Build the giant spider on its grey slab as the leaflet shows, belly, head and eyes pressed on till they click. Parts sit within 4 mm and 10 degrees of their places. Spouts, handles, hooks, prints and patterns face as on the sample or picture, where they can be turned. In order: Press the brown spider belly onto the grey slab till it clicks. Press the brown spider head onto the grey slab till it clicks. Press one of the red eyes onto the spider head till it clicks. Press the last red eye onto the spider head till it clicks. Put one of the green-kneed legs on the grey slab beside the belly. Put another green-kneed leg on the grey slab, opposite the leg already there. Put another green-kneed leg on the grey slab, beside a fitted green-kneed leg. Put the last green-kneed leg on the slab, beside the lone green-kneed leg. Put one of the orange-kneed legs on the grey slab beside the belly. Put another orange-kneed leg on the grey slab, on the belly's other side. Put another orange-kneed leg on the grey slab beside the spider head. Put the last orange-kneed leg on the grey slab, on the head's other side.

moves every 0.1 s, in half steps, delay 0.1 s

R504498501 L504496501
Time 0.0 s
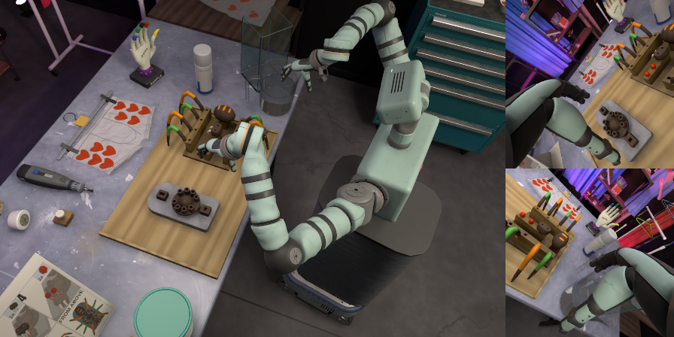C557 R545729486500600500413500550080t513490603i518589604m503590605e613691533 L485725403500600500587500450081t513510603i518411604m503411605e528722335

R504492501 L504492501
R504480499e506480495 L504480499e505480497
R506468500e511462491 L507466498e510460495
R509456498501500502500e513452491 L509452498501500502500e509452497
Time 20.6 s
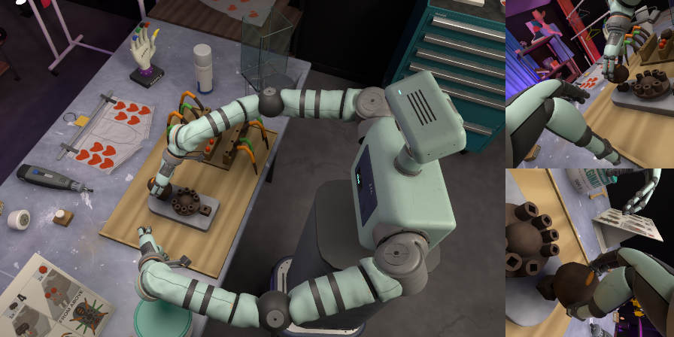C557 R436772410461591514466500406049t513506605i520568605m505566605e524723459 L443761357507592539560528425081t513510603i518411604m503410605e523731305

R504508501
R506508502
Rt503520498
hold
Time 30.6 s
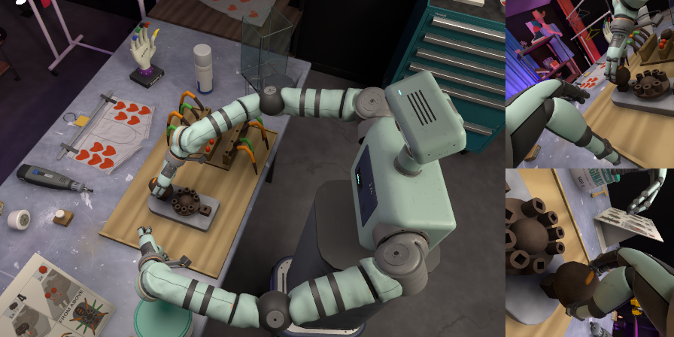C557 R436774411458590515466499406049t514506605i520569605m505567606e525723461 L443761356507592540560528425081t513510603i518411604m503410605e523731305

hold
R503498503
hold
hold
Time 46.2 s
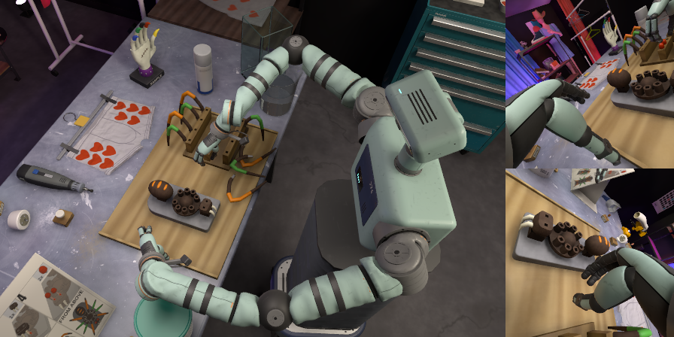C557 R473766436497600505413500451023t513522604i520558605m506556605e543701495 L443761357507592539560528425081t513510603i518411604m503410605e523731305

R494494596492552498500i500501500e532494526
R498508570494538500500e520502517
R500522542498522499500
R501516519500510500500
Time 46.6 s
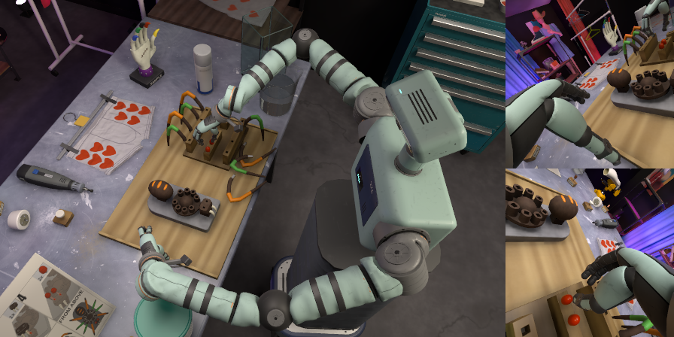C557 R472768454500600500402500482023t513521604i520558605m506557605e550700502 L443761357507592539560528425081t513510603i518411604m503410605e523731305

hold
hold
hold
hold
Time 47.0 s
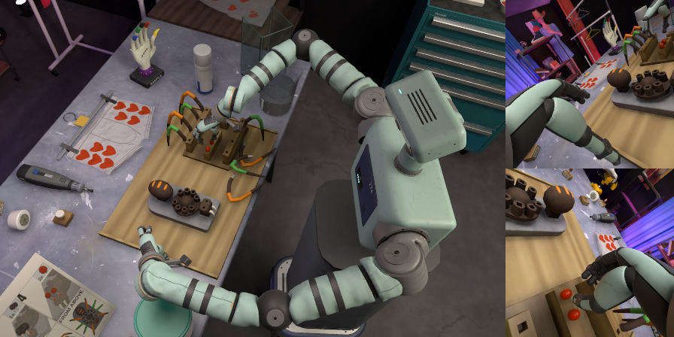C557 R471769456500600500401500485024t513521604i520558605m506557605e551701502 L443761357507592539560528425081t513510603i518411604m503410605e523731305

hold
R501496498
hold
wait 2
R503514497
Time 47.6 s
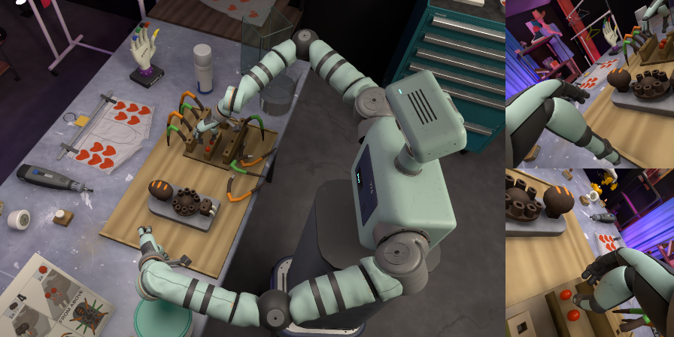C557 R471769456500600500401500485024t513521604i520558605m506557605e550701502 L443761357507592539560528425081t513510603i518411604m503410605e523731305

R503530497
R502534499
R502532499t500502500i500498500m500498500
R504528499t500504500i500496500m500496500
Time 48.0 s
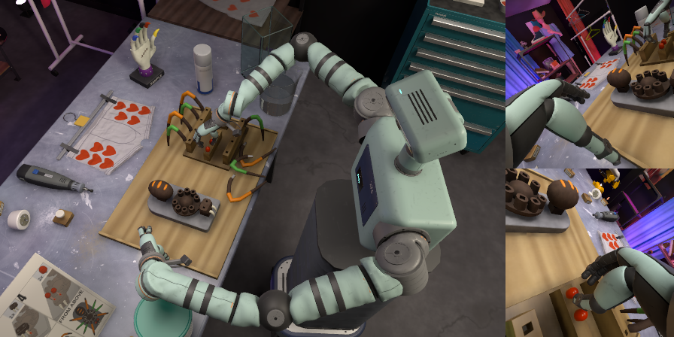C557 R471774455500600500401500484024t513521604i520558605m506557605e549704502 L443761357507592539560528425081t513510603i518411604m503410605e523731305

R504524499i500496500m500496500
R502512499t500503500i500496500m500496500
Rt500503500i500496500m500496500
Rt500503500i500495500m500496500
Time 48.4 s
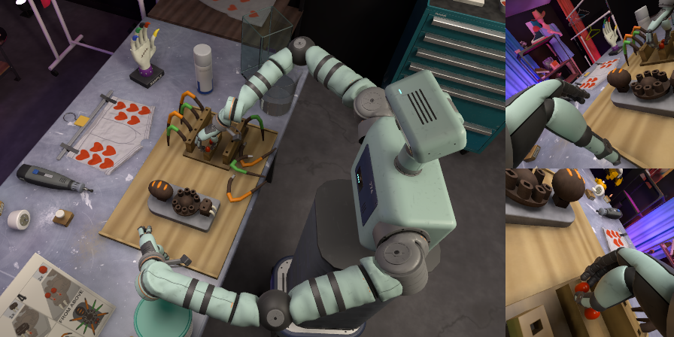C557 R471780455500600500401500484017t513524604i520554605m506553605e549707501 L443761357507592539560528425081t513510603i518411604m503410605e523731305

Rt500501500i500495500
Rt500498500i500495500m500501500
Rt500503499i500499499m500499499
Rt500509498i500499499m499497499
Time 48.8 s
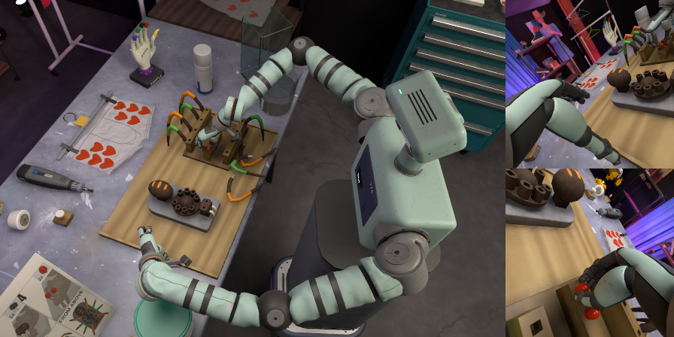C557 R471780455500600500401500484013t513525604i520549606m506551605e549707501 L443761357507592539560528425081t513510603i518411604m503410605e523731305

Rt501510498m499496499
R502494499t501507498i499498499m500497499
R502470499i499497499m500496498
R503446490i499496499
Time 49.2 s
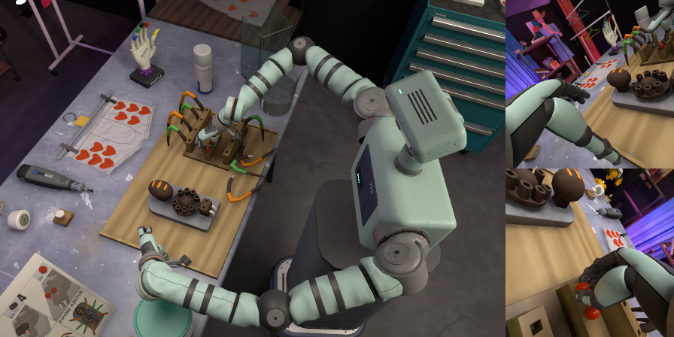C557 R471780455500600500401500485011t513527604i520550605m505551605e549707501 L443761357507592539560528425081t513510603i518411604m503410605e523731305

R504444457
R505454420t500507498
R505468393
R507480381t500508498e443496445
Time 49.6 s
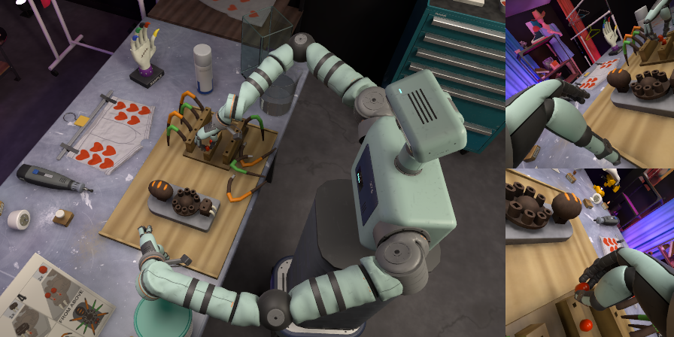C557 R472770446500600500401500485010t513527604i520549605m505550605e546703499 L443761357507592539560528425081t513510603i518411604m503410605e523731305

R508486377t500509498m500496499e441498434
R508486377t501510497i499496498m500495498e441502426
R507484381i499495498e445504421
R509488388m500494498e453502421 Le498498506
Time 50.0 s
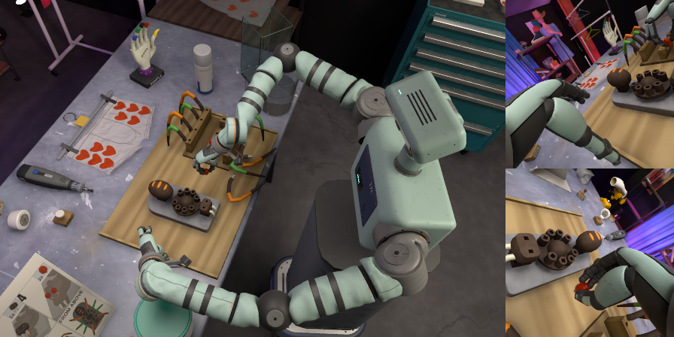C557 R473767423500600500401500485010t513527604i520550605m505550605e534702485 L443761357507592539560528425081t513510603i518411604m503410605e523731305

R508502417e467510438
R505514449498498501500e481516461
R504516478e490516478
hold
